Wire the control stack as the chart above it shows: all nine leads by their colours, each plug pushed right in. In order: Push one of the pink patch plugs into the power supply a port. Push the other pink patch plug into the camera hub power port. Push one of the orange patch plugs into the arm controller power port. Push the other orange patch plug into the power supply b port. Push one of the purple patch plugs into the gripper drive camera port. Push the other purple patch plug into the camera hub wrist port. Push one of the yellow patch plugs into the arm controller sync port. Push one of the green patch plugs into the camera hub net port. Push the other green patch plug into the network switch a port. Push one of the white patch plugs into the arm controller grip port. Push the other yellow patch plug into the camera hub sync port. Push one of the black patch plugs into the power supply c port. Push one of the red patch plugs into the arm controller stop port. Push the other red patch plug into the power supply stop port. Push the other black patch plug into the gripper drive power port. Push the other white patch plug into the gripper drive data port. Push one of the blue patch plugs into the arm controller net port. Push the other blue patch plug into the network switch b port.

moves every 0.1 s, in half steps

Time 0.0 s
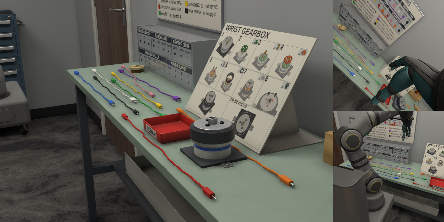C517 R434501582500600500591500541081t513490603i518589604m503590605e340484579

R502500500
Rm500499500
Ri498500500m500484499
Ri496500500m500463488
Ri496500500m501453468
Ri497500500m502465463
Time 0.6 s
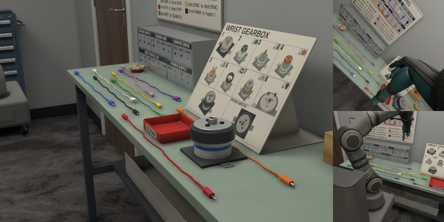C517 R434501582500600500591500541065t513490603i514589604m504545584e340484579

hold
hold
Rm500499494
Rm500500496
R502494500
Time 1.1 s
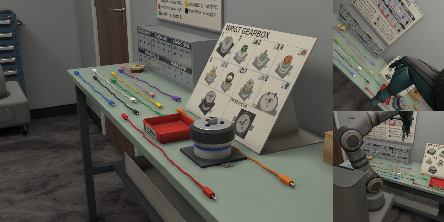C517 R434501582500600500591500541061t513489603i513589604m505536563e340484579

R502480500e502482500
R502462500m500500499e502464500
R504450499e502450500
R504448499e502450500
R502454500e500452500
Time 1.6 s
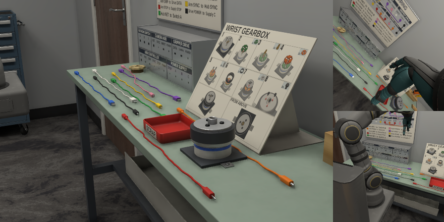C517 R434491582500600500591500541061t513489603i513589604m505536562e341477579

R502470500e496462501
hold
hold
hold
hold
hold
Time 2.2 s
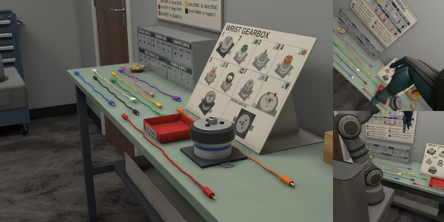C517 R434488582500600500591500541061t513489603i513589604m505536562e340472579

R541506515t500503501i500498501
R577514531498500499500t500508501i500492501
R607522542t500511501i500489501
R609522544498502499500t500512500i500488500
R607522544498502499500t500511500
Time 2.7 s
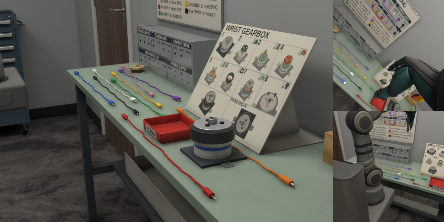C517 R452492589500600498592501540041t513502605i513575606m505536562e353469578

R607522544497500497500t500512500i500492499
R609522544497500497500t500514500i500488500
R609522542t500512500i500487500
R609522544499502496500t500510500i500488500
R602526541497502497500t500508500i500495500
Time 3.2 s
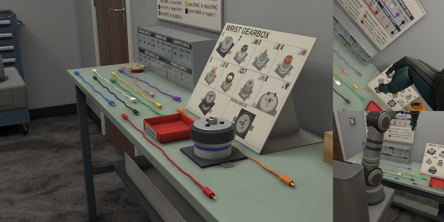C517 R477497599501600496592500539016t513519605i513559605m505536562e377471577

R584552531492502494500t500502500i500496500
R560582519490502492500i500499500
R539600507487504491500t500507498i500491498m500500499
R525606502486504491500t500502500i500498500m500500501
R518606500486504491500t501508498i501493498m500500499
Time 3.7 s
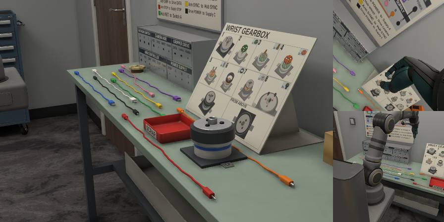C517 R489517602506599487593499537008t513524604i513554605m505536562e386474579

R516606498486504491500t501516495i502486495m500500498
R516606498486504491500t499498501i499502501m500500501
R516608498486502491500t499493502m500500501
R516608500486502493500
R516606498486504493500
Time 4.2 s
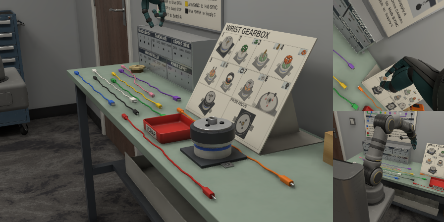C517 R493541601512596475594498535009t512524604i513554605m505536562e389476582

R516606498486504493500
R512602497486504493500i500501500
R482576486488502495500
R449546475493502496500
R426524466
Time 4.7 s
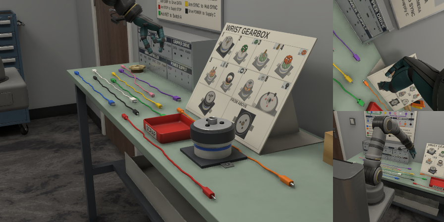C517 R489559598515593467594496533010t513523605i513555605m505536562e392478589

R424520467498500499500
R449514475
R477506489
hold
hold
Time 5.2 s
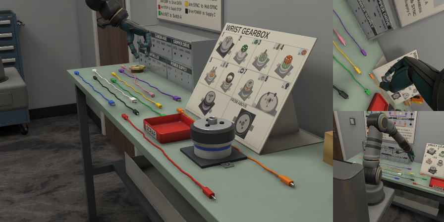C517 R480561594516593466594496533010t513523605i513555605m505536562e384475589

hold
hold
hold
hold
R501498498
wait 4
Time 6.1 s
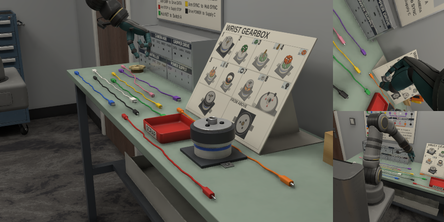C517 R480561594516593466594496533010t513523605i513555605m505536562e384475589

B507504499
B518511498
B530520497
B540526496
B548531495
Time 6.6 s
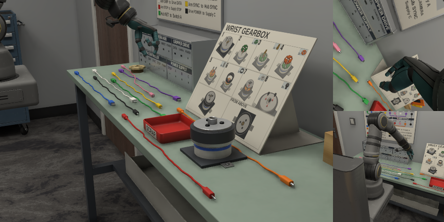C517 R488561604515593466595496532010t513523605i513555605m505536562e392475600

B551533495
B551533495
R500500500 B548530495
B541526496
B531520497
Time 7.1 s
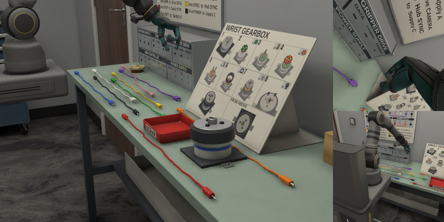C517 R505562627514593465595497531010t513523605i513555605m505536562e409475623

B519512498
hold
hold
hold
hold
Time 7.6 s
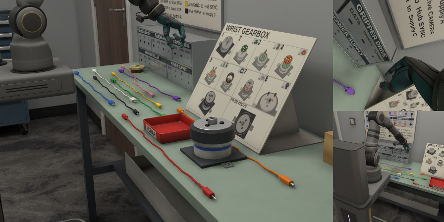C517 R508561630515593466595496530010t513523605i513555605m505536562e412475628

hold
hold
hold
R476530502
R452562505500498500500
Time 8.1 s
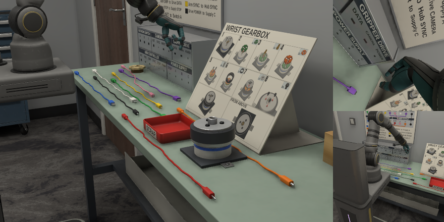C517 R506565631515593466595496530010t513523605i513555605m505536562e412475629

R436582507
R436580509
R438572509500498500500
R440568506
R439568504
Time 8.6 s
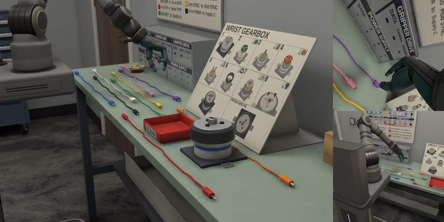C517 R491582633515593466595496532010t513523605i513555605m505536562e406485656

R441566504500498500500
R460548503
R480524501
R496508499500500500500
hold
